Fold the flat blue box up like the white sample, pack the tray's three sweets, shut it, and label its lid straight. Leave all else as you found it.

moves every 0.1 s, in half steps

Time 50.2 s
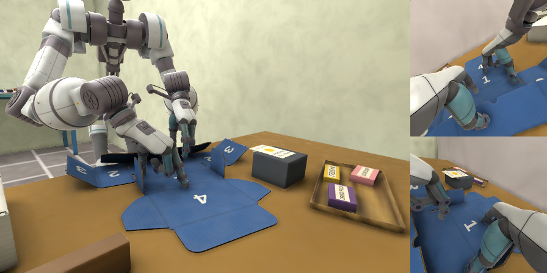C514 R474563394510597522589501454083t521488651i522629653m508554593e351528452 L482554430491599486446507584042t523486653i522401655m508445593e476551563

Ri500506497 L498510504495500496500t498491501
L491498515493500493500t498491500
Ri500507497 L484486527491498489500t497492500
L477476535489498486500
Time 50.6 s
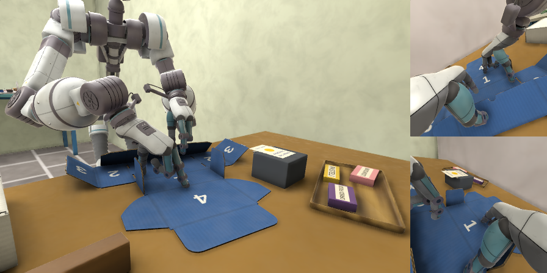C514 R474563394510597522589501454084t522488651i522630653m508554593e351528452 L480552433495598483446512583035t522478654i522401655m508445593e475553566

Ri499508496 L471472544487498482500t497498500
L467476549486498481500t498500500
L470476547487498482500t499501500
L475470539490498483500t500502499
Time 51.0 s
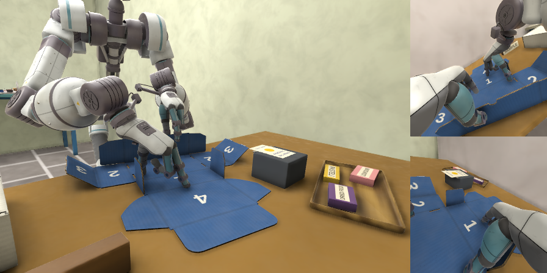C514 R474563394510597522589501454085t522487651i522632652m508554593e351528452 L474546443508596473447527581035t520479654i522401655m508445593e472556577

L485458528493500488500t501503499
L493452523496504490500t501504500e519494507
L507458524500512493500t501503500
Ri500505497 L516474530502520492500
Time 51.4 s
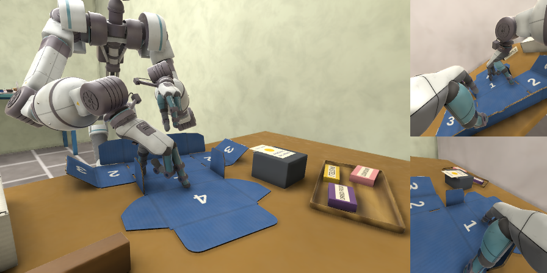C514 R474563394510597522589501454086t522487651i522632652m508554593e351528452 L474536448513594470454533582039t521482653i522401655m508445593e475555581

L526492538505530492500
Rt498505501 L532504544506536491500
L538510547507538489500
L538510547505538490500
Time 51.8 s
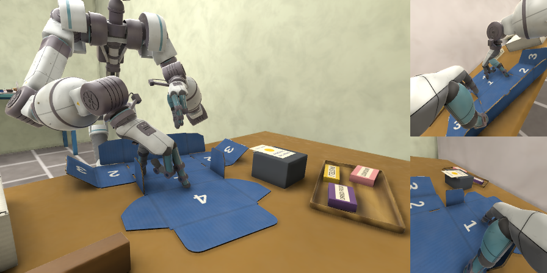C514 R474563394510597522589501454086t522487651i522632652m508554593e351528452 L480537458514595471478532592039t521483653i522401655m508445593e491548594

Ri499505497 L538510547506538491500
Rt497505501i499504497 L537510545506536491500
L533510538506532491500
L526508531506526494500
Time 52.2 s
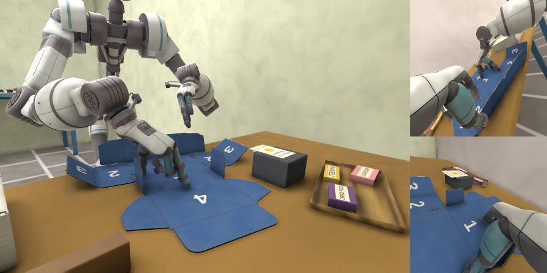C514 R474563394510597522589501454086t521487651i521632652m508554593e351528452 L487538467514595471503529596039t521483653i522401655m508445593e507536609

Rt498505501i500505497 L515506517
Ri500505497
L501504497501502502500
hold
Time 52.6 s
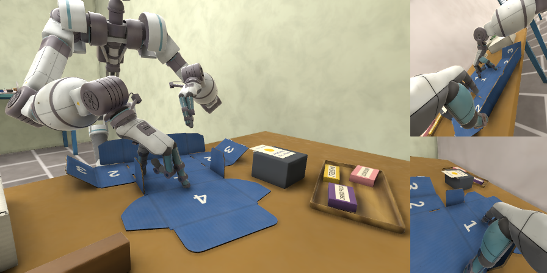C514 R474563394510597522589501454086t522487651i521632652m508554593e351528452 L488538468513595471507528596039t521483653i522401655m508445593e511532612

Ri501505498
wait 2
Ri500504498
Ri500503498 L502504499
hold
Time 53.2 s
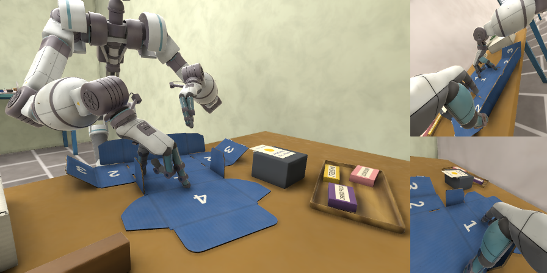C514 R474563394510597522589501454086t522487651i522632652m508554593e351528452 L488539468513595472507528596039t521483653i522401655m508445593e511532612

Ri499503498
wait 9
L506518491
L512538485500502500500
L518558480500504500500
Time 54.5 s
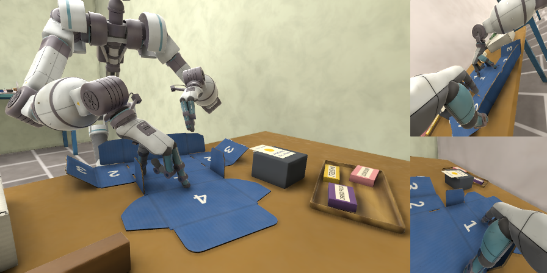C514 R474563394510597522589501454086t522487651i521632652m508554593e351528452 L489544466512595472508528596039t521483653i522401655m508445593e510532612

L523568476500506500500
L526572474500506500500
L528568473500506500500
Ri500504498 L528546469500506500500
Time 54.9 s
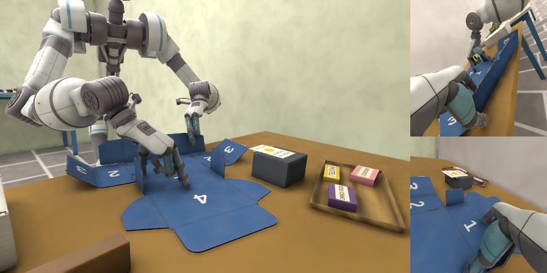C514 R474563394510597522589501454086t522487651i521632652m508554593e351528452 L494557461511595471512527595039t521483653i522401655m508445593e510533612

L527518464502510499500
L521500461505520497500
L515492460509528495500
L507490463511534495500
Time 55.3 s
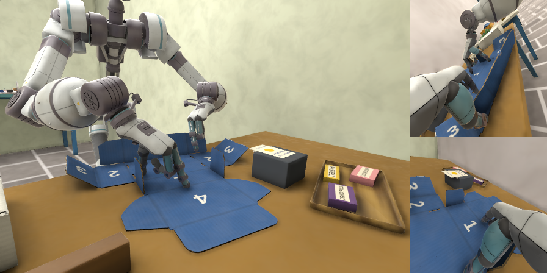C514 R474563394510597522589501454086t522487651i522632652m508554593e351528452 L498558455510596473525524594040t521483653i522401655m508445593e517528604

Rt497505501 L500492465511536495500
L495494465511538495500
L491494466512538497500
L486494466512538497500
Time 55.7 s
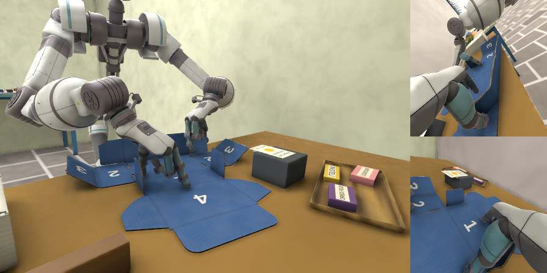C514 R474563394510597522589501454086t521487651i521632652m508554593e351528452 L497556448507598479552514584040t522484653i522401655m508445593e524520591

L482498467511538498500
L477500470511538498500
L473500472512538500500
L467502473512538500500t499498501
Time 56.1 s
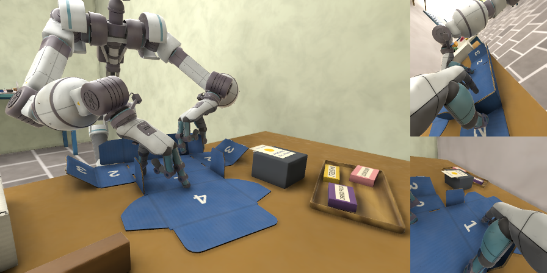C514 R474563394510597522589501454086t521487651i521632652m508554593e351528452 L492556442504599485573508568041t521484653i522401655m508445593e525517577

L462502472511534503500
L455504476512526504500
L451504481512516504500t500498500
L449506489512508504500
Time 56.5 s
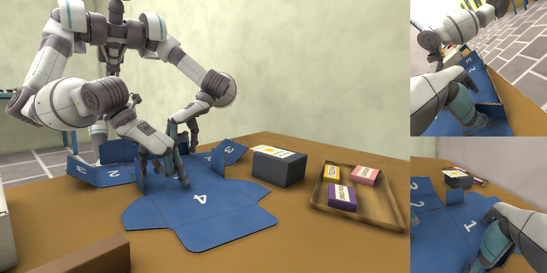C514 R474563394510597522589501454086t522487651i522632652m508554593e351528452 L482556439499600493583505556040t521484654i522401655m508445593e522516564

L450506498510502505500
L450508510509500506500
Ri500505497 L454510517t501498499
L470506512
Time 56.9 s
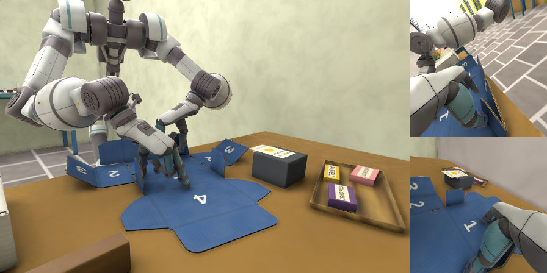C514 R474563394510597522589501454086t522487651i521632652m508554593e351528452 L472557441496600497583504556039t520483653i522401655m508445593e520518562

L488504503
L499502498
L502504499503500501500t502499500
L502502499e504494500
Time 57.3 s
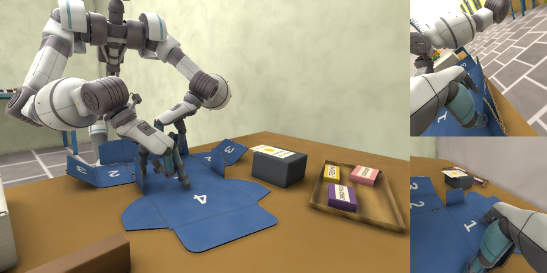C514 R474563394510597522589501454086t522487651i521632652m508554593e351528452 L472558442496600498583504556038t521482653i522401655m508445593e519519562

Ri500504498 Le504494500
Lt501500500
hold
Lt501501500
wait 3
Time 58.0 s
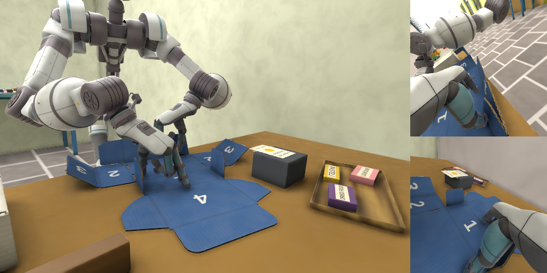C514 R474563394510597522589501454086t522487651i522632652m508554593e351528452 L472557442496600498583504556039t521483653i522401655m508445593e520518562

Lt501501501
L502502496
L515498491497500499500
L533494485496500498500t501501500
Rt498505501 L550494486493500497500
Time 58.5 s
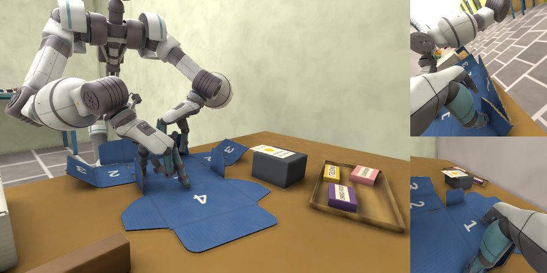C514 R474563394510597522589501454085t522488651i522632652m508554593e351528452 L476556440497600496583504555040t522484654i522401655m508445593e520517562

L559496489492498495500
L562496502490492495500t499500500
Rt497504500 L558492511488486496500
L545478517489482497500
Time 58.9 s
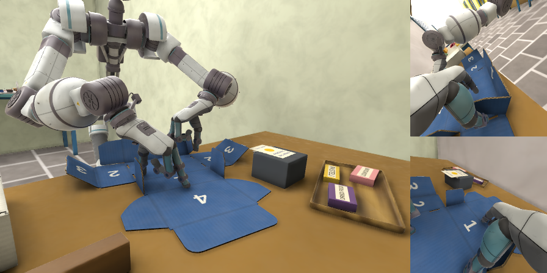C514 R474563394510597522589501454085t522488651i522632652m508554593e351528452 L488555441501599489579506560040t521484654i522401655m508445593e523516567

L534458514491480496500
Rt497506501 L519436507
L507424500
Rt498506501 L502428496
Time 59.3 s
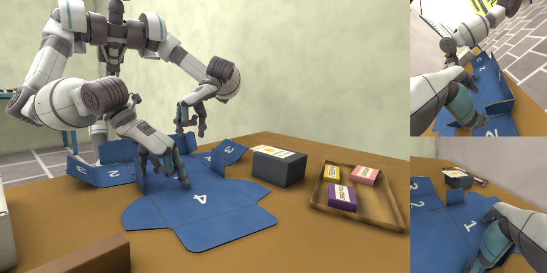C514 R474563394510597522589501454086t522487651i522632652m508554593e351528452 L491541442503599486575507566040t521484654i522401655m508445593e527512572

L501446497
Rt497506501 L501470497
hold
hold
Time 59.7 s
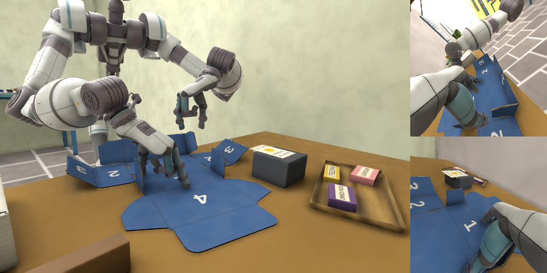C514 R474563394510597522589501454086t522487651i522632652m508554593e351528452 L491535442503599486575507566040t521484654i522401655m508445593e529509571

hold
R494494499t498509503i500502499
R490470495499502494500t499514503i500495502
R485438491499504494500t501514502i500491503 L500500500
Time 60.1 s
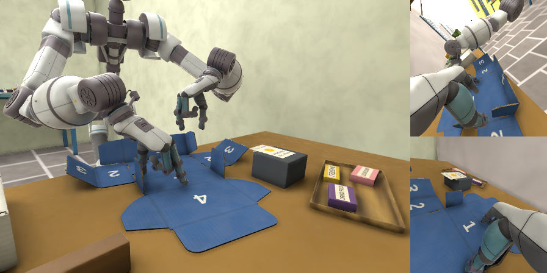C514 R473560393512597522588500453073t520498654i522628653m508554593e350528452 L491536441503599486575507566040t521484654i522401655m508445593e529509571

R480416491498506497500t501512500i500490502 L498498501500498500500t500502500i500498500
R470416497494504499500t501509500i500489501 L495502496501496502500t500505500i500494500
R461428505492504498500t500509500i500490500 L490506483504492502500t500508500i500491500
R444444511486502499500t500509500i500490500 L474512455509482504500t500510500i500490500
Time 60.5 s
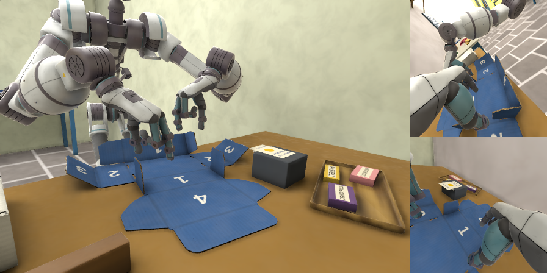C514 R467545393514598517587497450055t522509654i522615655m508554593e343525449 L491536440502599487573507568048t521488654i522395655m508445593e528510569

R430456520480500498500t500508500i500490500 L459518429513474506500t500511500i500490500e475506429
R415474534476498499500t500501500i500490500 L453530423513472506500t500511500i500490500
R408488545473498498500t500501500i500491500 L460540435510474505500t500511500i500489500
R408498561471496499500t500501500i500497500 L473556456508480505500t500508500i500492500
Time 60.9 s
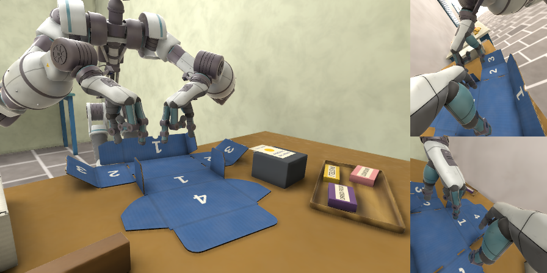C514 R451538398515599500587487452043t522514654i522602655m508554593e324528453 L482541427500600497559503580069t521503654i521380655m508445593e522512555

R415504571473496498500i500497499 L484568474504488502500
R425514584477496498500t500504499i500495499m500500499 L493578488
R432518591482496497500t501516498i502483498m500500496 L498580497
R439520599486496497500t500500499i500499500m500500499 L500570500
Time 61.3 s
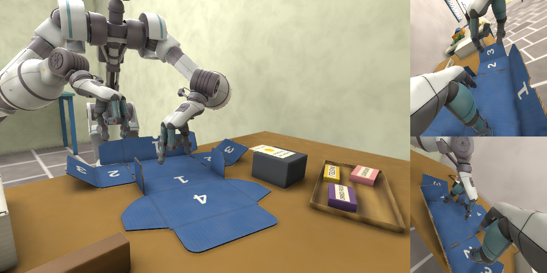C514 R434540416517597481588476458027t522524653i523590654m508554591e301531465 L480558423498600499555502584075t521507654i521377655m508445593e517517553

R444520600489498497500t500496500i499506500m500500501 L500556500
R454520589490498499500i498509501 L500538500
R465516569493498500500 L500524500
R481512538 L501524502500500500500
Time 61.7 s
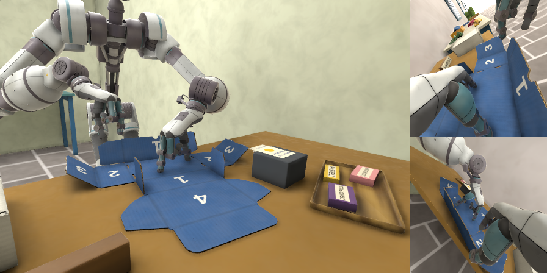C514 R425542433519595475588472461039t522517653i521599655m508554593e286533477 L479562423500600499555501584077t520509653i521377655m508445593e515520553

R495508510500500500500
Lt501495501i500505501m500500499
L504522502t501490502i500509502m500501496
R503500498 Lt501488502i500511502
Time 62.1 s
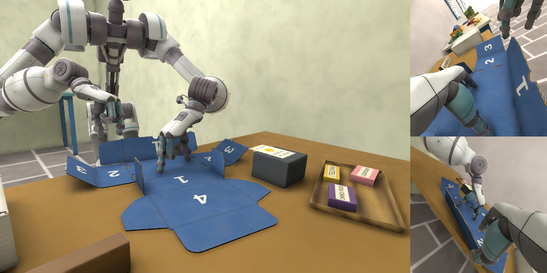C514 R424543434519595475588472461039t522517653i521599655m508554593e285533479 L480562423500600500555500584077t520509653i521377655m508446590e515519553

Li500510502m500500496
R506510494 Lt501490502i500507502m500500496
R509528485 Lt501492502i501505501m500500496
R515548474 Lt501494502i501503501m500500496
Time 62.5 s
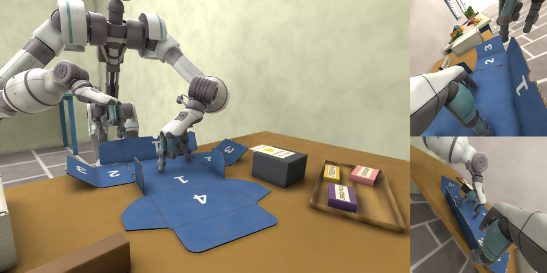C514 R426546432519595475588472461039t522517653i521599655m508554593e286533479 L480562423500600500555500584075t521508653i521379655m509446585e515519553

R519562467 Lt501494501m500500497
R522566463 Lm500499498
R524562462 Lt501490501i500506501
R524542459499496503500 Lt501486503i500510502m500499498
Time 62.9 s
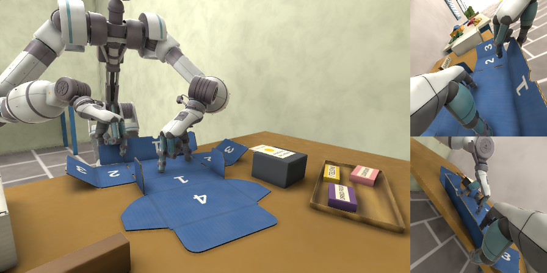C514 R430559425519595475588473461039t522517653i521599655m508554593e289536480 L480562423500600500555500584076t521509653i521380655m509445582e515519553

R522512456500488504500 Lt501488502i500508501m500499497
R524488459500478507500 Lt501491502i501505501
R523484469502470511500 Lt501492502i501504501
R528486480503464512500 Lt500493502i500502501
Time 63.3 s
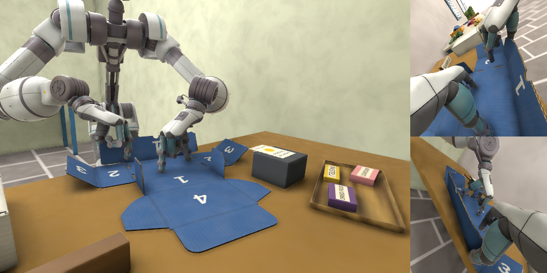C514 R434557418517596478595478476040t522517653i521599655m508554593e293530469 L480562423500600499555501584076t521508653i521380656m509444580e515519553

R530488484503462512500 Lt500495501i500501500m500501502
R533490489503462512500 Lt500494501i500502500m500501503
R534492491503462512500t499501501 Lt501490502i501505501
R537492496505460511500 Lt501488502i501506501m500500499
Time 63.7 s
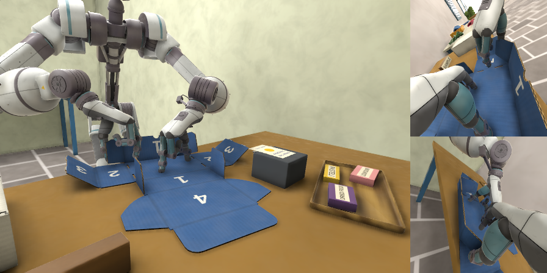C514 R440556417514598483599487502041t522516654i521599655m508554593e300521456 L480562423500600499555501584075t521509653i521383656m509445582e515520553

R538494500505460511500t498501500 Li500504501m500499498
R539496506505460511500t498502500 Lt501489502m500499497
R540500511506460510500 Li500503500
R543500516508464509500 Lt501491502i501503500
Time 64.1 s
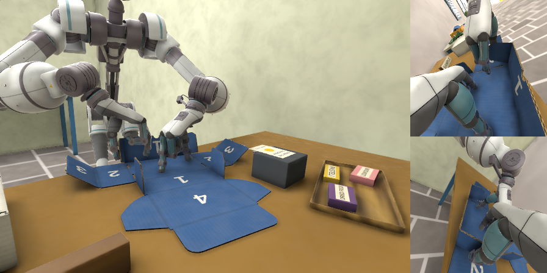C514 R448555419511599490595493529041t521516654i521599655m508554593e312517447 L480562423500600499555501584075t521509653i521383656m509444579e515520553

R544502522508468509500t499502499 Li501502500
R545504531511478510500t499503499 Lt501492502
R541506536512488509500 Li500499500m500500501
R532510541511496507500 Li500500499
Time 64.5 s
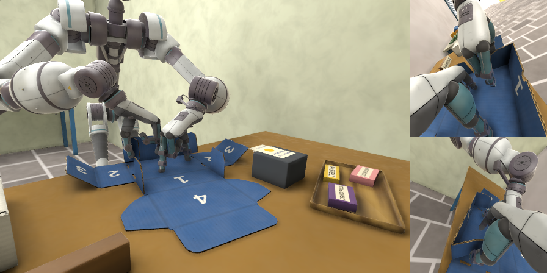C514 R455555425506600498591495541040t520516653i521599655m508554593e324517444 L480562423500600499555501584075t521509653i522383656m509444579e515520553

R524510546508500505500 Lt500491502i500502500
R515512543507500503500 Lt500490502i500504501
R508510532t501502500 Lt500492501i500503501
R503510520 Lt500494501i500502500
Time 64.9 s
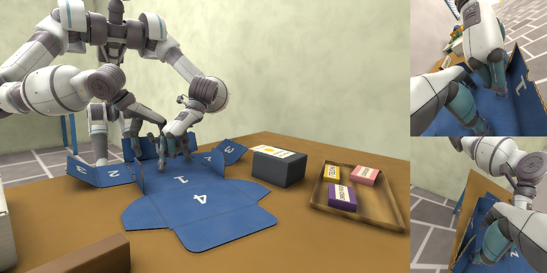C514 R458557434504600502591496541039t520517653i521599655m508554593e328519445 L480562423500600500555500584075t521508653i521381656m509444580e515519553

Rt502501500 Lt501493501i501503500m500501501
Li500501500
Rt502501500 Lt501493502m500500501
Rt502501500 Lt501493502i500498500m500500502
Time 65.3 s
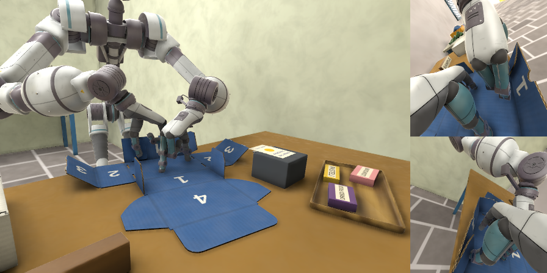C514 R458557435504600502591495541039t521518653i521599655m508554593e327520446 L480562423500600499555501584075t521509653i521383656m509445581e515520553

Lt501494501m500500502
Rt502500500 Lt500493502i500499500m500500502
Lt500491502i500502500m501500500
Lt500492501m500500499
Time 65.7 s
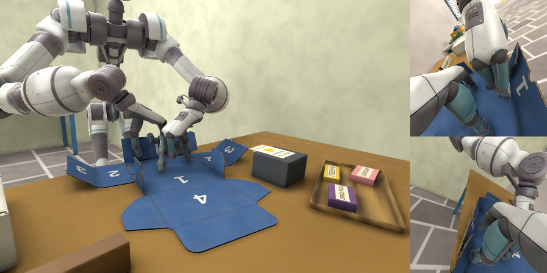C514 R458557435504600502591495541039t521517653i521599655m508554593e327520446 L480562423500600499555501584075t521508653i521381656m509445583e515519553

Lt501490502i501505501m500500498
Lm500500497
Rt501500501 Lt501493502i501503501
R501500490 Lt500494501i500501500m500499500
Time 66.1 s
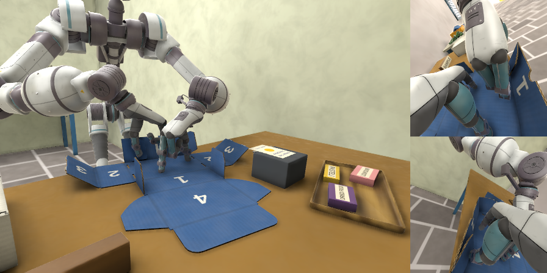C514 R458557435504600502591495541039t522517653i521599655m508554593e327520446 L480562423500600499555501584075t521508653i521380656m509445580e515519553

R500496477497502499500 Lt500495501m500500502
R493492462496502498500t501499500 Lt500494501i500502500
R487492452493500497500 Li500501500m500501502
R476492446492502495500 Lt500496501m500501502
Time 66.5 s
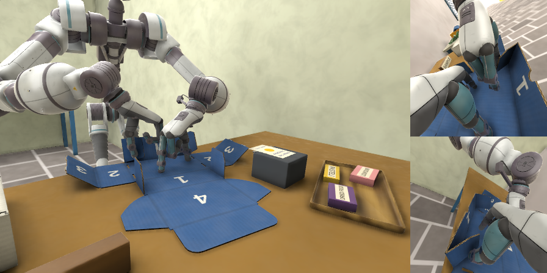C514 R456555427506600498591495541040t522517654i521599655m508554593e326518445 L480562423500600500555501584075t521508653i521380655m509445583e515519553

R466492448489508493500t500499500 Li500499500m500500503
R459486457490516492500t499500500 Lt500497501m500500504
R464472468491520494500 Lm500500504
R476452480495516496500 Lm500500503
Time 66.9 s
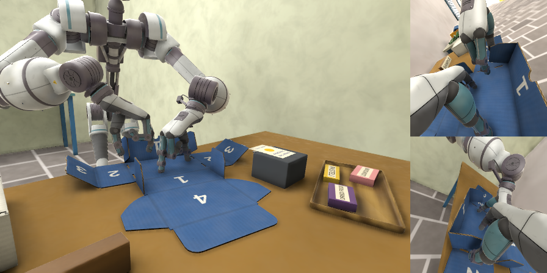C514 R448550419510599491595493531040t522516654i521599655m508554593e316516445 L480562423500600499555501584075t520508653i521380655m509446587e515520553

R492434486 Lt501496501
R503432482501500502500t500503500i501496500 Lt501495501i501501500
R510440466502494503500t500507500i501493500 Lm500500498
R515464444506488506500t500510500i501490500 Lt501495501
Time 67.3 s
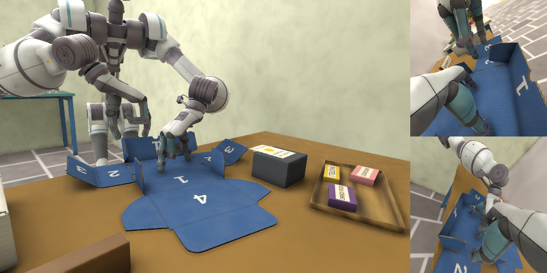C514 R448538415509599491595494531035t522519654i522596655m508554593e316511441 L480562423500600500555500584075t521508653i521379655m509445588e515519553

R521482424508482509500t500511500i500495500 Lt501496501m500500498
R528498408510478513500t499504500i500495500 Li500500501
R533508402510478513500t499503500i500496500 Lt501497500m500500501
R540516405506484510500t500504500i501495500e602458470 Li500499500m500500502
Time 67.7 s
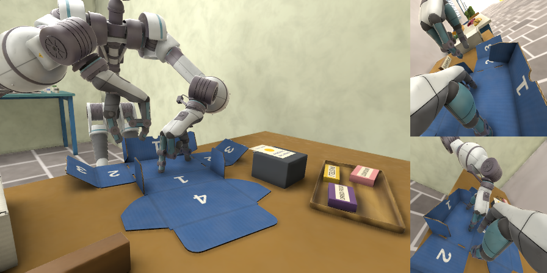C514 R453537396503600500589497546023t521528654i522588655m508554593e333504434 L480562423500600500555500584075t521509653i521380655m509445586e515519553

R546522411502490508500t501505499i501496499 Lm500500503
R549522423500494504500t501513497i501488497m500500497 Lt500497501
R545522439t500502500i500499500m500500501 Lm500500502
R531518459t500506499i500495500m500500499 Li500498500
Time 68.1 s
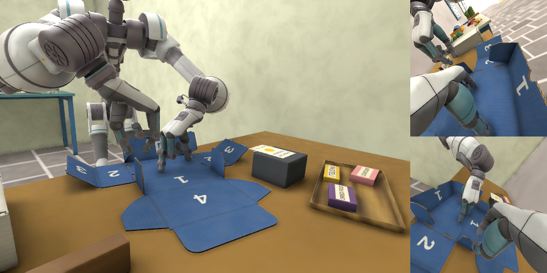C514 R462540382501600502587499549011t522536653i523581654m508554592e353497431 L480562423500600500555501584076t521509653i521380655m509446589e515519553

Rt499495501i499505501m500500502 Lm500500501
R503506493 Lt500498501m500500501
Lt500496501i501500500
Lt500494501i500502500m500500498
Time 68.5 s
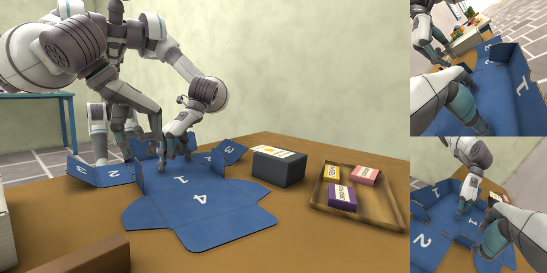C514 R463541381501600500587499549016t521533653i523584654m509554593e355496431 L480562423500600499555501584075t521509653i521381656m509446590e515519553

Lt501490502i501504501m500500496
R503504498 Lt501488502i501506501
R504506495 Lt501489502i501504501m500500496
R504506495 Lt501490502i500503500m500500496
